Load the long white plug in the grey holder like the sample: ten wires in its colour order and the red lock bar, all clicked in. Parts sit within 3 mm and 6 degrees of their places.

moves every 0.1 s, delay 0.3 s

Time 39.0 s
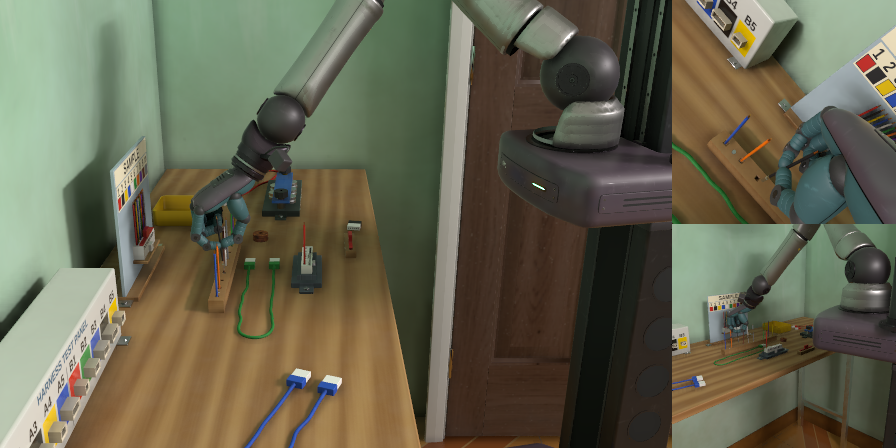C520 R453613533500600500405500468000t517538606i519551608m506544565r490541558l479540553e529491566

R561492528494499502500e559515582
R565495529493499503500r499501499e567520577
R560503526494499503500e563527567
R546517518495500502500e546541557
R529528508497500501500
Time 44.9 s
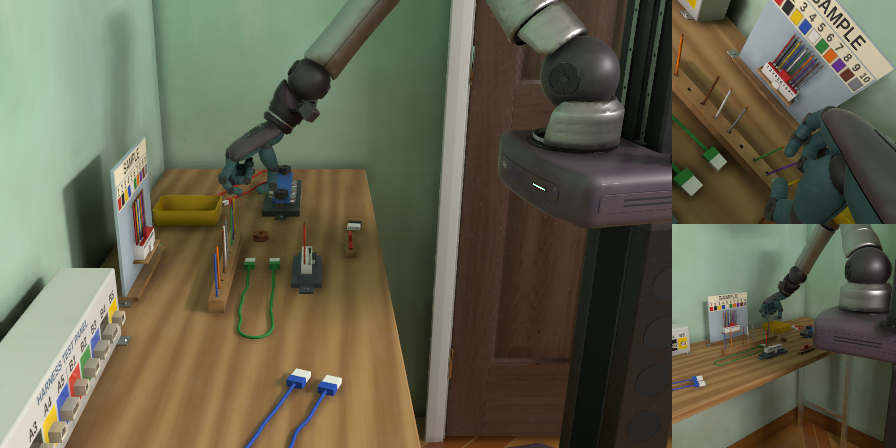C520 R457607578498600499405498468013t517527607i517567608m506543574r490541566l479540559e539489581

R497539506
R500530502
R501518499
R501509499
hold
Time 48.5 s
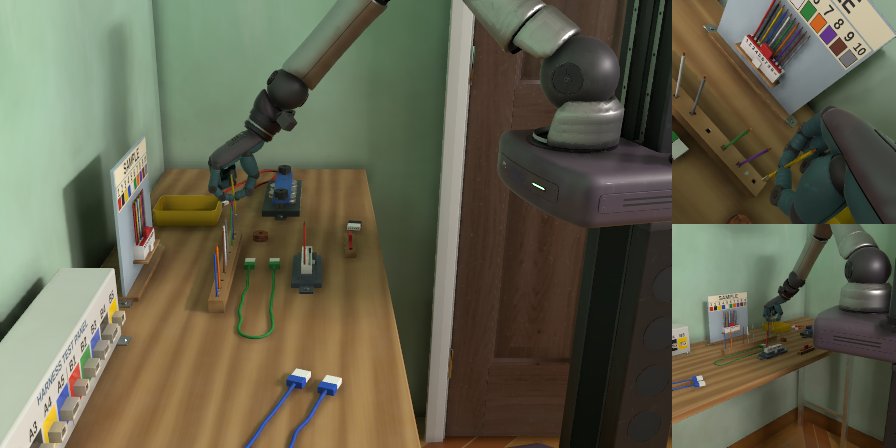C520 R454609582499600499405499468000t517538606i519551608m507545563r490542556l478541551e535493580

R554496447497500502500t503516490i504484488
R555498446496500501500t503519488i504482486r500501500
R555498446496500501500t504521485i505480483
R548505453t504524483i506478481
R534517463498499502500t504526480i506477478
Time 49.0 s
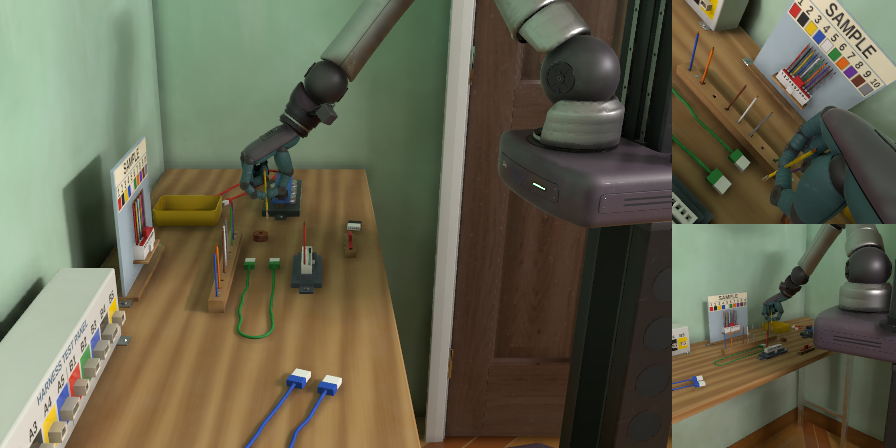C520 R474606561497600495405495469000t517538606i519551608m507545563r490543556l478542551e552487591

R520525475
R509526482499500502500
R504520487
hold
hold
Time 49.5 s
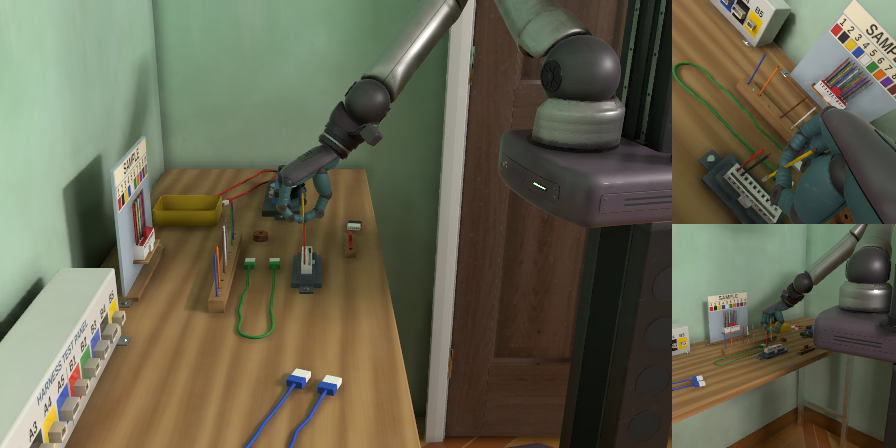C520 R485613549495600493405493469000t517538606i519551608m507545563r490543556l478542551e563508612

hold
hold
R500500500
R500501500
R500502500499500501500e504510505
R500504500
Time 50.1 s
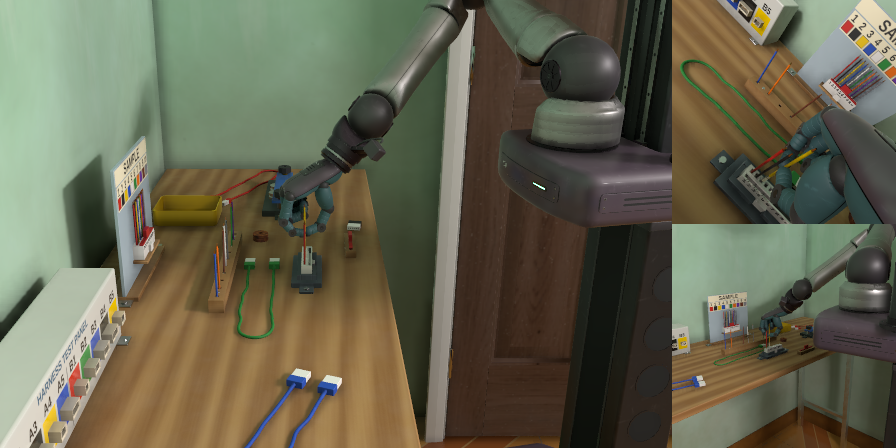C520 R486616547495600493405493469000t517538606i519551608m507545563r490543556l478542551e562514615

R501505500
R501506500
R501506499
hold
R501502499
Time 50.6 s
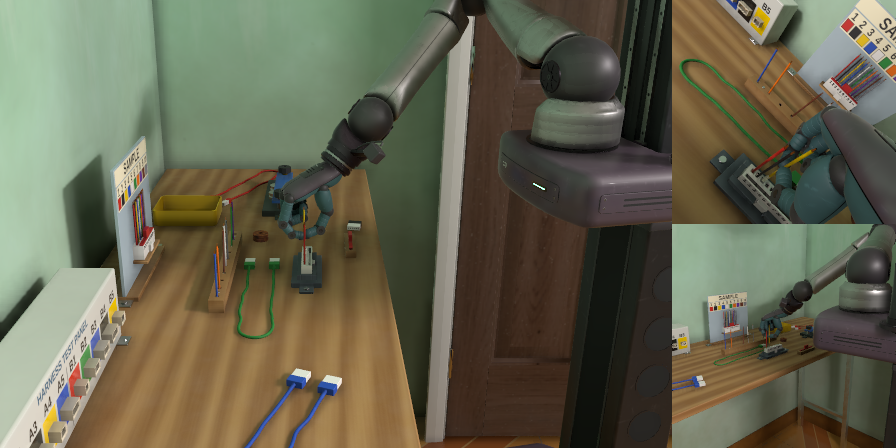C520 R485618548494599492405492469000t517538606i519551608m507545563r490543556l478542551e563518616

hold
hold
R501504500
R501507500
R501509500
R501509499
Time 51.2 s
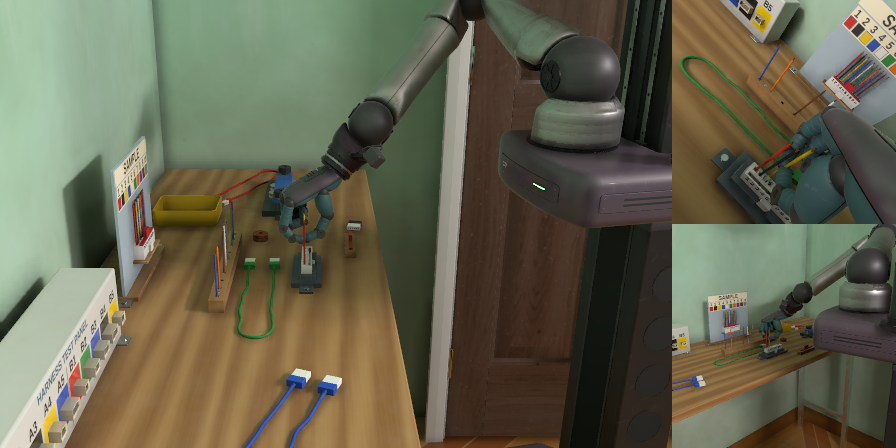C520 R485619547494599492405492469000t517538606i519551608m507545563r490543556l478542551e563520617

R501509499
R500509499
R500508500
R501509500
R501509500
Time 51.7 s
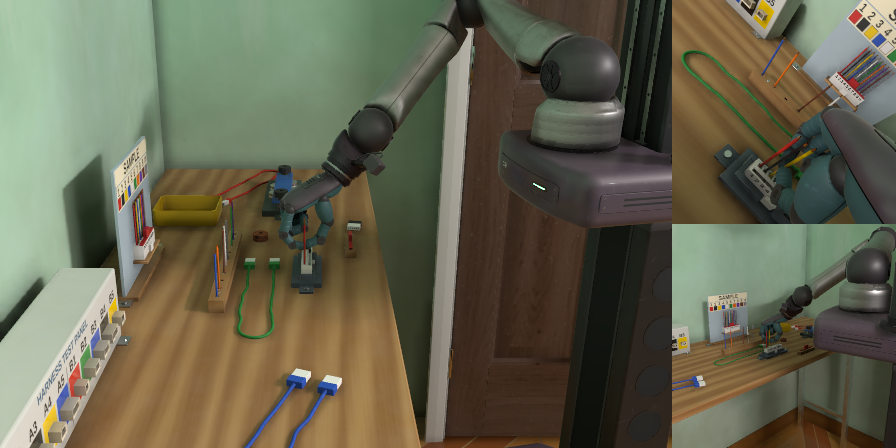C520 R485622547494599491405491469000t517538606i519551608m507545563r490543556l478542551e562524618

Rt505525482
Rt504525481
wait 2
R501504500t502514492i503486491
R501502500t500500501i500499500
R501501500t500498500i500502500e501503501
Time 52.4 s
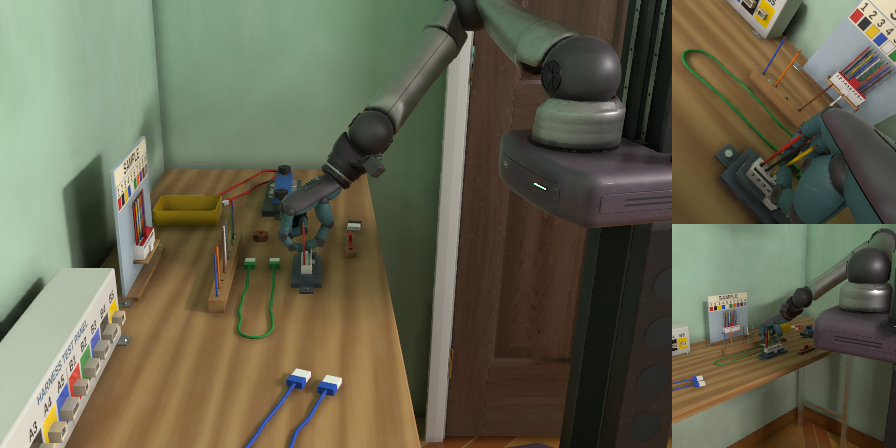C520 R485623547494599491405491469000t517539605i519552607m507545563r490543556l478542551e562524618

R501500500t500499500i500501500e502502501
R500493503t500497500i500503500e503492499
R499484505t500495501i499505500m500500501e503478495
R499470505t500487501i498516500m500499505r500500503l500499501e504460489
R498460502t500490502i498513500m500499506r500498506l501498505e503447482
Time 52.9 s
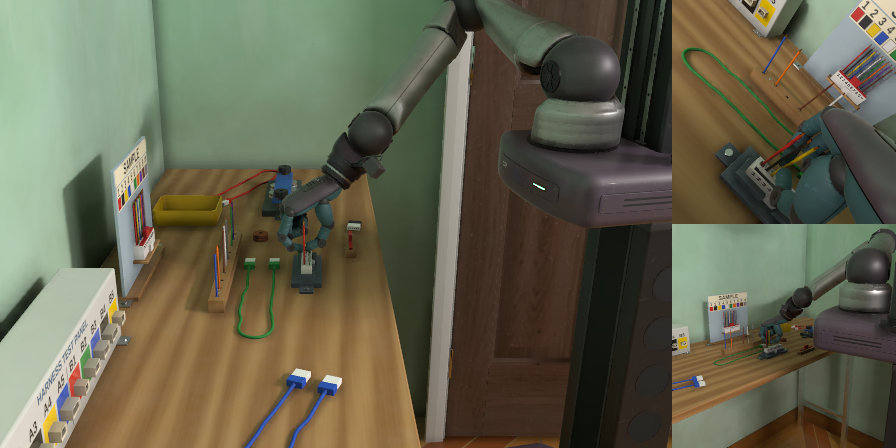C520 R485623548494599492405492469000t517537605i519553608m507545563r490543556l478542551e563524618

R490457491501500499500t500495500i499508500m500500506r500498504l501497505e492442472
R480461480m499500506r500498506l501499506e477447463
R467474467502500498500m499499505r500499505e460463460
R459486459503500498500m500499504l500500503e448479458
R453496454504500498500e442492456
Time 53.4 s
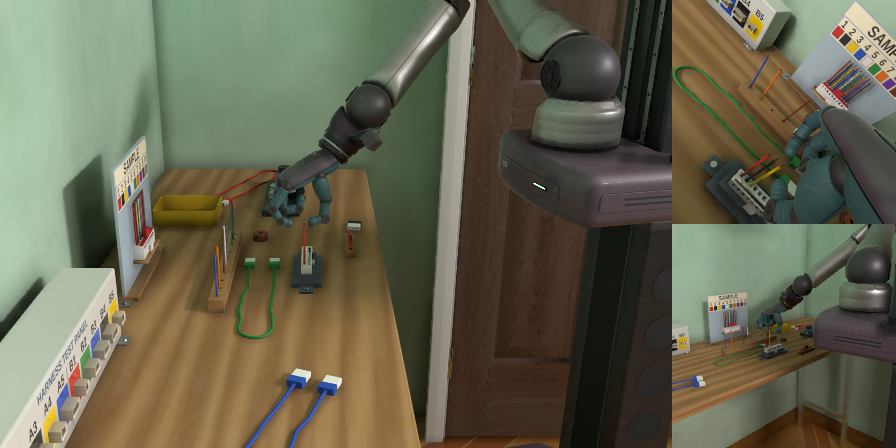C520 R482609547495600492405492469014t517526607i517567607m507545570r490541561l479539556e561505610

R452499453504500498500m500500501r500500501l500500501e443498454
R451501452504500498500l500500501e446502452
R453502453503500498500e450507453
R459513458503500498500e454518461
R467526466
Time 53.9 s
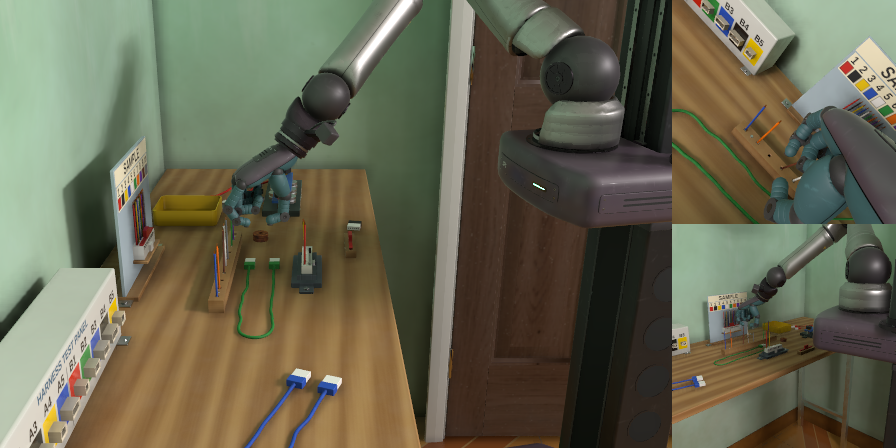C520 R464606530498600497405497469013t517527606i517567608m506544574r490540566l478539559e539500592

R479537479
R489541489501500500500
R497536497
R500528499
R501517500e495518504
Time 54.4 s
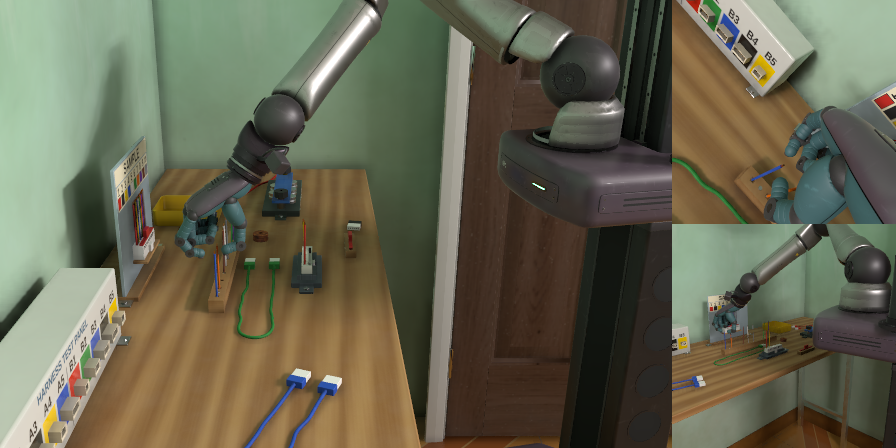C520 R452616517501600500405500469013t517527606i517567608m506543574r490540566l478539559e524510581

hold
hold
hold
hold
hold
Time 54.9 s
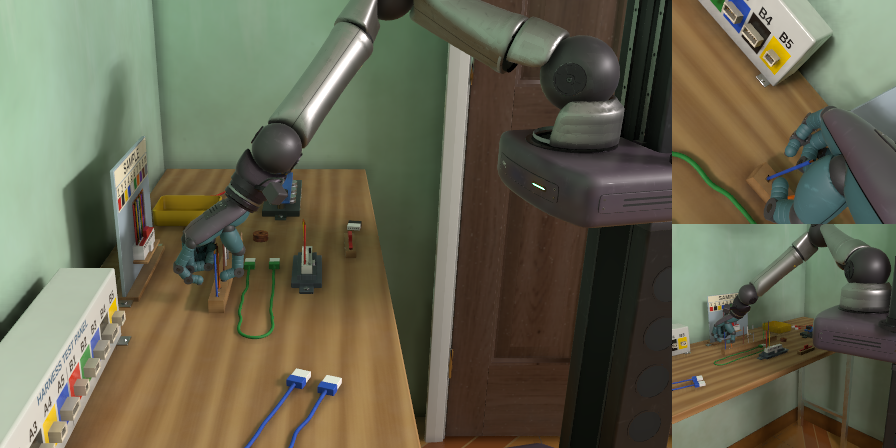C520 R451624517500600500405500469013t517527606i517567608m506543574r490540566l478539559e521517581

hold
R503501501t500505500i500495500
R504502502
hold
Ri500495500
Rt500501500i500495500
Rt500497500i501495500
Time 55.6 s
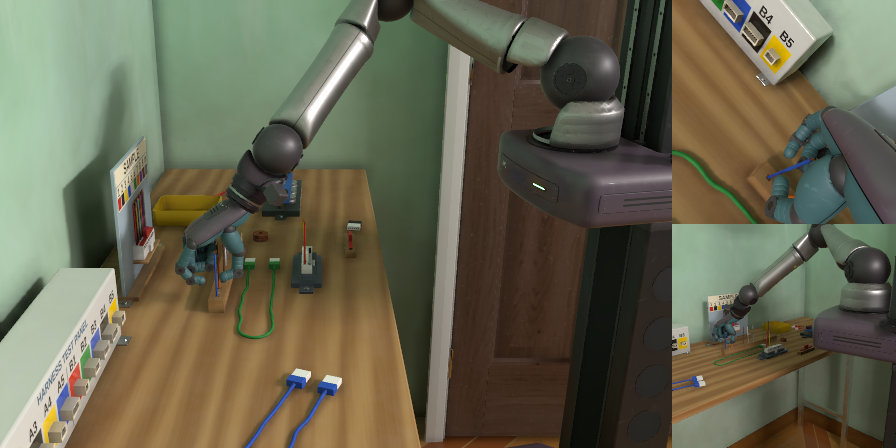C520 R452624518500600500405500469008t517531606i518563608m506543574r490540566l478539559e522517582

Rt500496500i501495500
Ri501495500
Ri500495500
Ri500495499
Rt501508498i501494497m500500499r500500499l501500499
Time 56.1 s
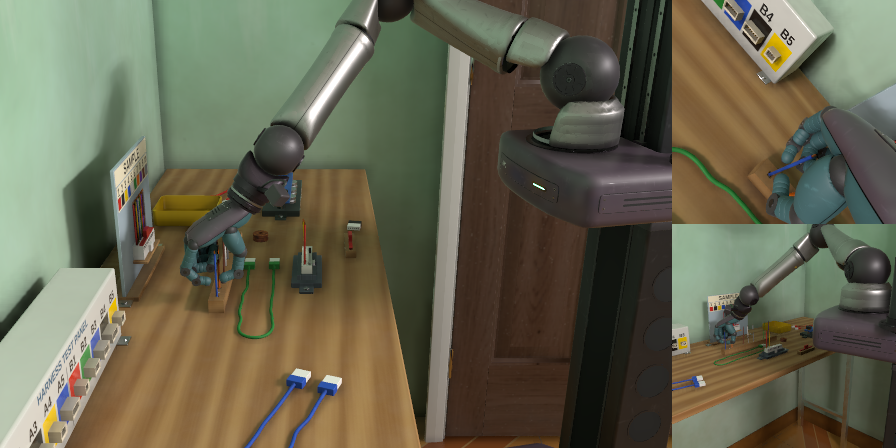C520 R452624518500600500405500469006t517529606i519557608m506543574r490540566l478539559e522517582

Rt500504500i500498499m500500501r500499500l501500500
Rt500504500i500499500m500500501
Rt500503501r500500501
Rt500504501i500500501
Rt500504500
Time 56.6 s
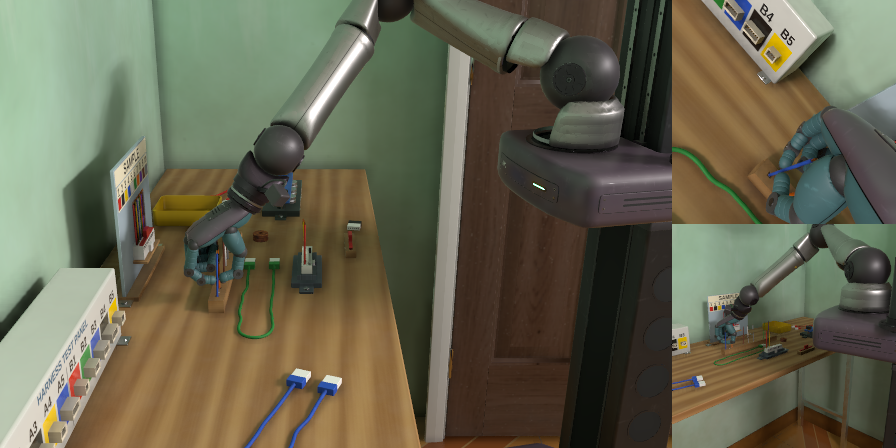C520 R452624518500600500405500469000t518533606i519551607m506543574r490540566l479539559e522517582

Rt500502499i500498499
Rt501512493i502488492m500500498r500500498l500500499
Rt503521485i505480483m500500497r500500497l500500497
Rt504525481i506477479m500500497
Rm500500497r500500497
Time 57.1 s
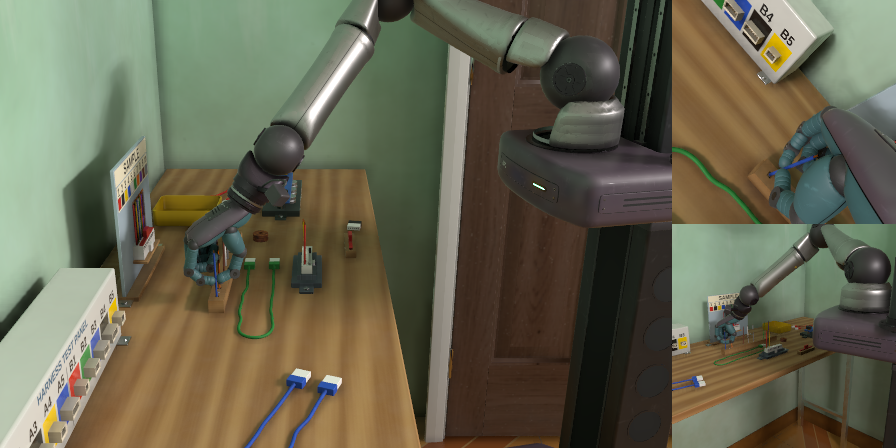C520 R452624518500600500405500469000t518536606i519551608m506543574r490540566l479539559e522517582

Rt504526481i506476478m500500497r500500497l501501498
Rm500500497l501501498
Rm500500497r500500497l501501498
Rm500500497r500500497l500500498
R502497500
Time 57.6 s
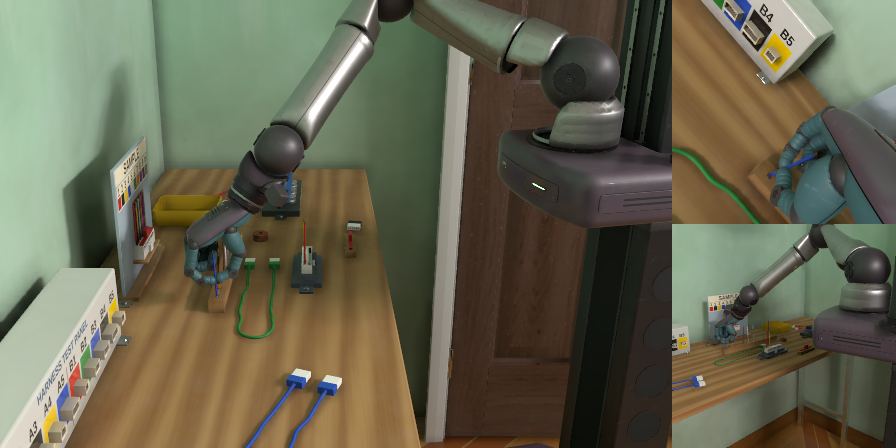C520 R452624518500600500405500469000t517538606i519551608m506543569r490540561l479540555e522517582

R502495500i507475476m500500497r500501497l500500498
R501491500
R501488500
R501485500m500501498r500501499l500501499
R502482500
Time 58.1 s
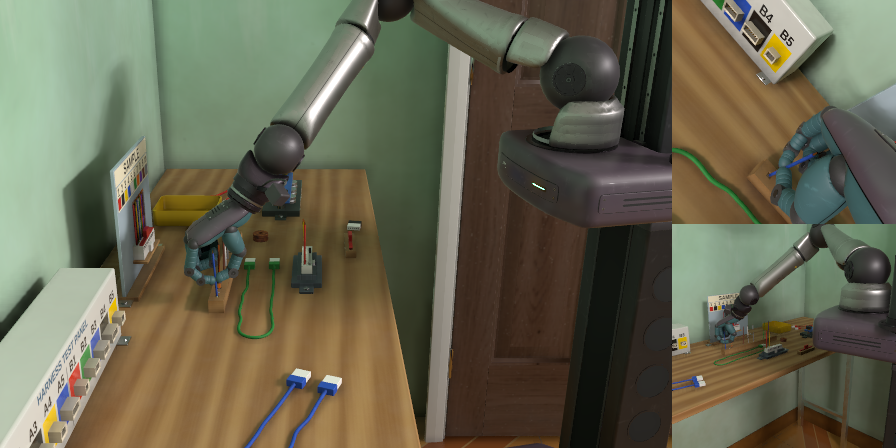C520 R452624518500600500405500469000t517538606i519551608m506543565r490540558l479540553e522516582

R502473500e508478496
R504465502m500501499r499501499l500501499e513472498
R513463513499500501500
R526467526
R539477540498499502500e543473531
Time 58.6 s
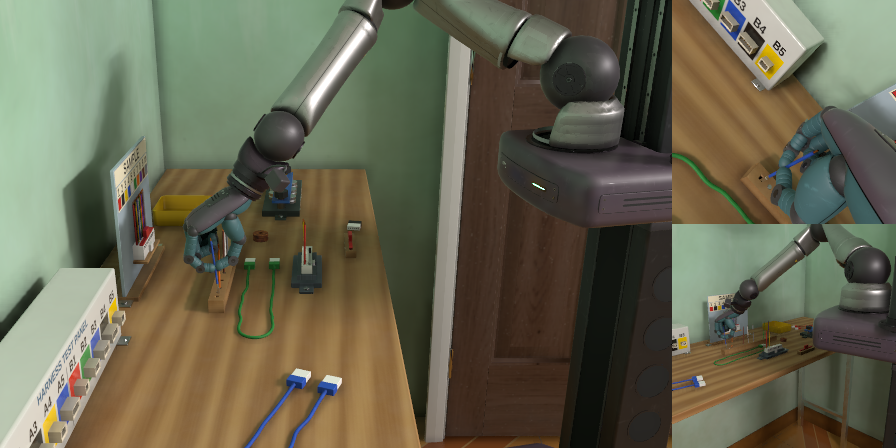C520 R452616518500600500405500469000t517538606i519551608m506544563r490542557l478541552e525508581

R547486548497499502500e550482540
R551494551496499502500e554490545
R552497552496499502500e558494545
R553498552496499502500e562497542
R551502550497500502500
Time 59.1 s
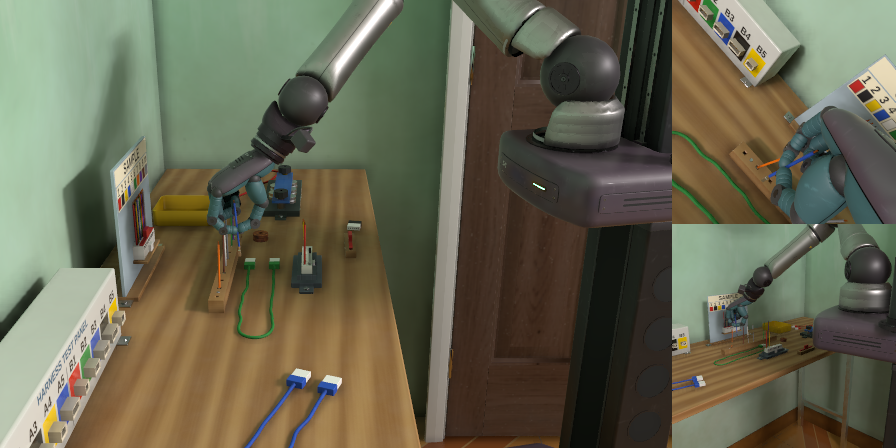C520 R464606530498600498405497468000t517538606i519551608m506545562r490542556l478542551e542499593

R541514538
R528526523
R515530507499500500500
R506526497
R502516494e499527512
